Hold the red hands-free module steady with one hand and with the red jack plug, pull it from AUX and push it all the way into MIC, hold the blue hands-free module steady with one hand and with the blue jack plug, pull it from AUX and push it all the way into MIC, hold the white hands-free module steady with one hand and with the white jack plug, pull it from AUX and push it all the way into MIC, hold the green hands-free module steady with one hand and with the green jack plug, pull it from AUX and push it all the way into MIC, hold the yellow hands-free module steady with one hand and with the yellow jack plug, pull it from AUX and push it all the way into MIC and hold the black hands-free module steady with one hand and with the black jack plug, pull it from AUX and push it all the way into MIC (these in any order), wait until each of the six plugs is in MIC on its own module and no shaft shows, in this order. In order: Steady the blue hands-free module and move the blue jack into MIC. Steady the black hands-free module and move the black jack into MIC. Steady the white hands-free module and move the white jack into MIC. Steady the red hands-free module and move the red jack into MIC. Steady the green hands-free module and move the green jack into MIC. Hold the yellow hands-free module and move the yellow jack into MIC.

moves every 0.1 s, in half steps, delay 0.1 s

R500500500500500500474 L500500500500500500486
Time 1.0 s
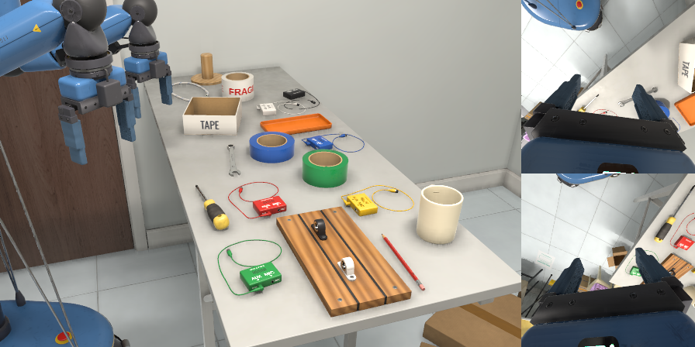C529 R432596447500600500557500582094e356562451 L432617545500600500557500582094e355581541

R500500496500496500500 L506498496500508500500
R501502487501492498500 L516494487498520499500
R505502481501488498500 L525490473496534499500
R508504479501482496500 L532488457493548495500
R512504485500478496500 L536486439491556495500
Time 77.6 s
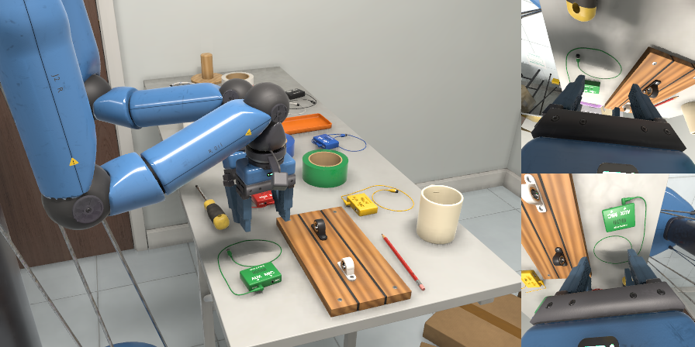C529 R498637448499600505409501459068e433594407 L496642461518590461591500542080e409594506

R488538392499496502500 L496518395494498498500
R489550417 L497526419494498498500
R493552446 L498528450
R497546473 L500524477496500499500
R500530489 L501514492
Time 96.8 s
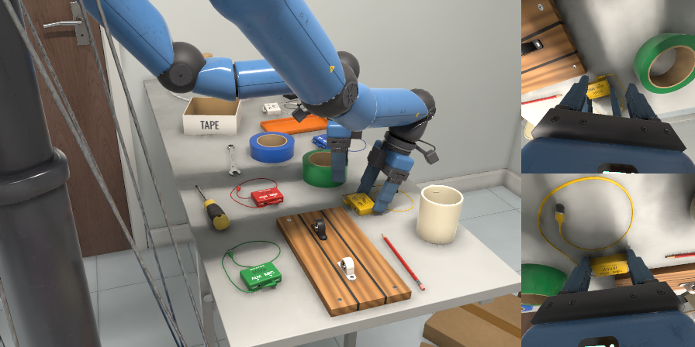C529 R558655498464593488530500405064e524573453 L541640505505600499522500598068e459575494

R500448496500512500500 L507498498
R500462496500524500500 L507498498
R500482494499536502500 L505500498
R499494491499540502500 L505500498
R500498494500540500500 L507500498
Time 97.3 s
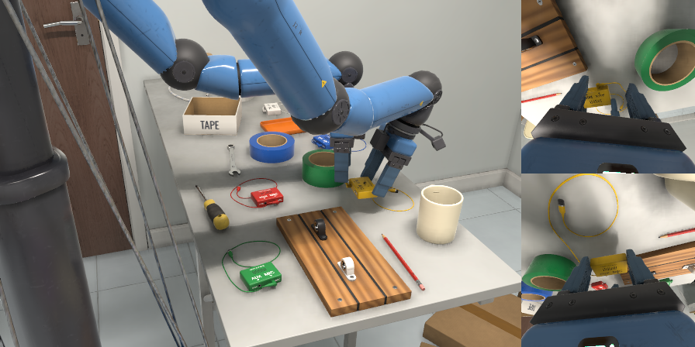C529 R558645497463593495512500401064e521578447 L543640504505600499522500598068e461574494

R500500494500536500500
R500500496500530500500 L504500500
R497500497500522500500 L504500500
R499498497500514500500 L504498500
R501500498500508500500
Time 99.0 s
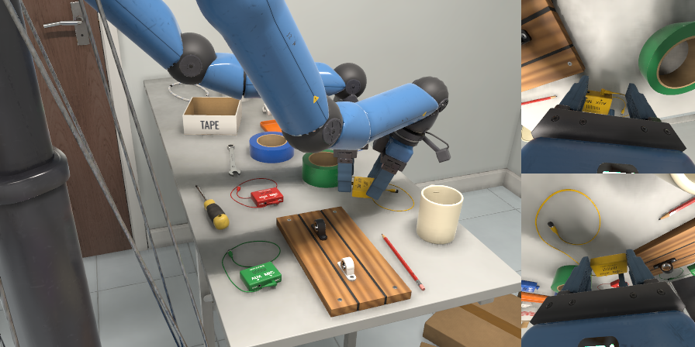C529 R558645496464593508478500402064e517582441 L545646504505600499522500598068e464571495

L498500499
hold
hold
hold
L500500500500500500460
L500500500500500500460
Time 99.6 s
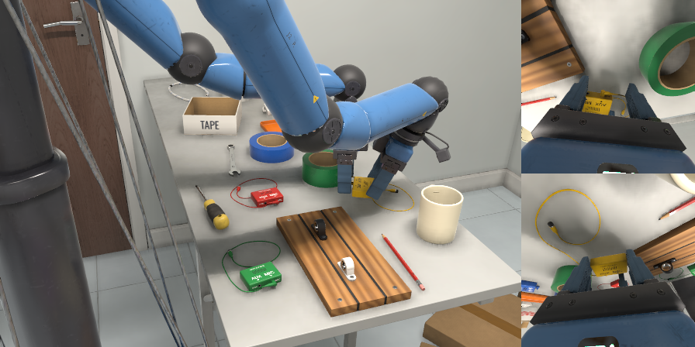C529 R558645496464593508478500402064e517582441 L545647504505600499522500598068e464571495

L500498500500500500460
L498498499500500500460
L498500499500500500460
L499500497500500500470
L499500497
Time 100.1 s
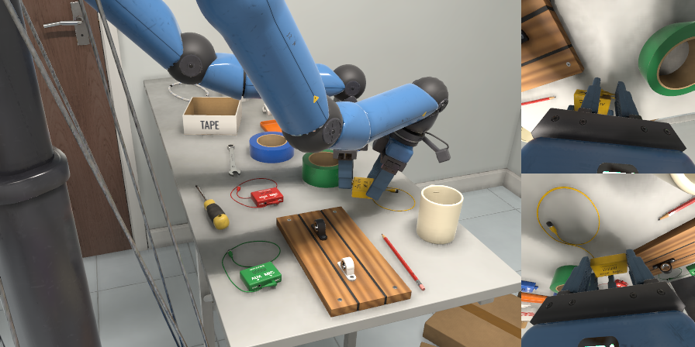C529 R558645496463593507479499402064e517582441 L545646505505600499522500598028e464571495

hold
hold
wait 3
L496500500
L489500502
L480500503
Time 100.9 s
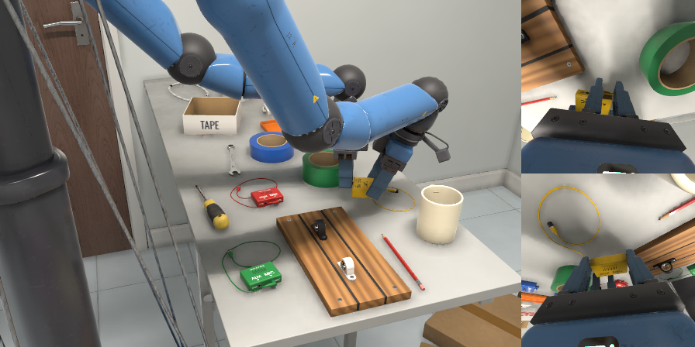C529 R558645496463593508478499402064e517582441 L545646504505600499522500598022e464571495

L474500505
L475500503
L483500493
L491500484
L496500477
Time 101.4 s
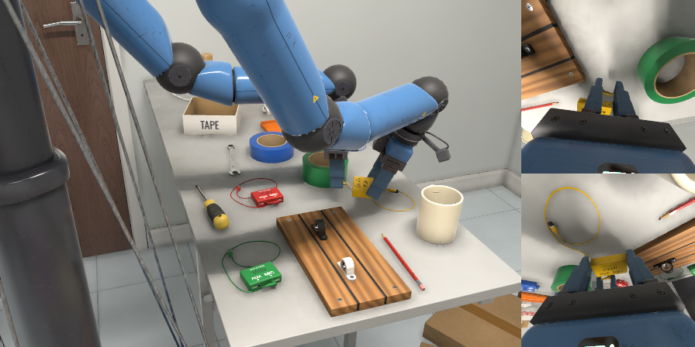C529 R558644496464593508478500403064e517582441 L540647504505600499522500598022e458576494

L497500475
L499498480
L501498487
hold
hold
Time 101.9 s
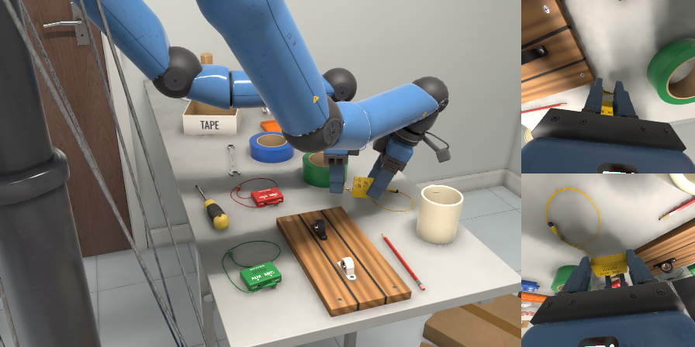C529 R558645496464593508478500403064e517582441 L539646499505600499522500598022e457577492

hold
L500500500
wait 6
L503498499
L507498498
L509500499
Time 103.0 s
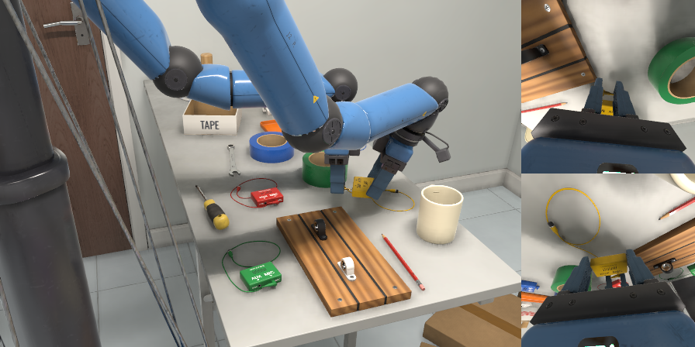C529 R558645496464593508478500402064e517582441 L540646498505600499522500598022e458577492

L507500498
L505500498
hold
hold
hold
L505500498
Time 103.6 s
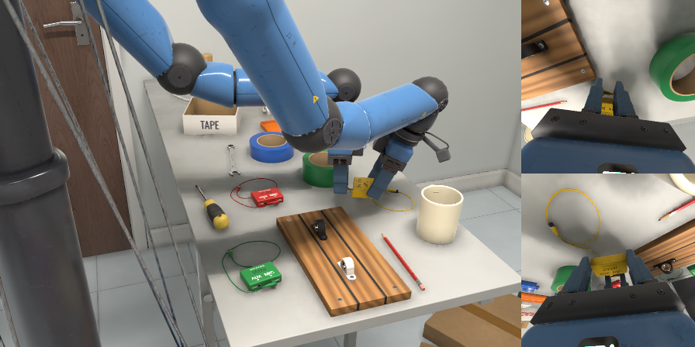C529 R558645496464593508478500402064e517582441 L541646498505600499522500598022e459575492

L511500498
L514500497
L517500496
L519498495
L517498496
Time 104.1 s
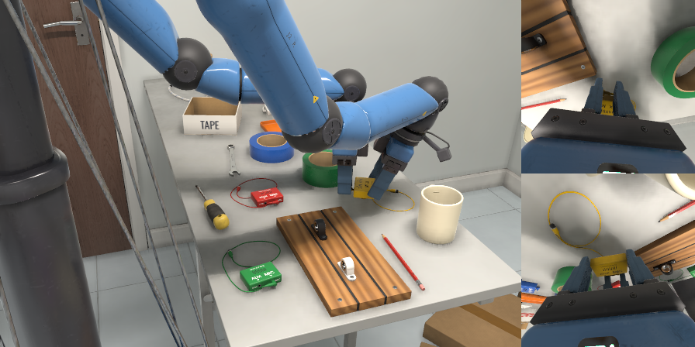C529 R559645496465593508478500402064e517582441 L544647498504600499522500598022e462573492

L512498496
L508498497
L498498499
L490498503
L490500503
